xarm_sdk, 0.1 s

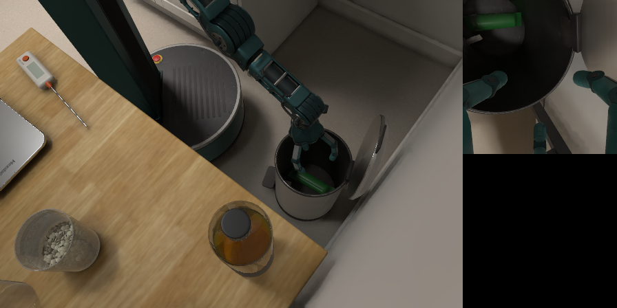R 461 -422 424, 19 -41 -89, 21 -87 44, 93, tips 0 -55 153, 48 28 153, -47 27 152. Camera 297 -823 1412, -7 41 -91, 99 -9 -12
arm.set_servo_cartesian([461.1, -421.9, 423.7, 153.8, -4.4, 15.7])
arm.set_gripper_position(535)
arm.move_thumb(0.0, -54.7, 152.6)
arm.move_index(47.8, 27.6, 152.6)
arm.move_middle(-47.1, 27.2, 152.3)

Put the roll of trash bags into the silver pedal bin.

arm.set_servo_cartesian([461.1, -421.9, 431.6, 153.8, -4.4, 15.7])
arm.set_gripper_position(533)
arm.move_thumb(0.0, -55.1, 152.8)
arm.move_index(48.3, 27.8, 152.7)
arm.move_middle(-47.1, 26.9, 152.3)
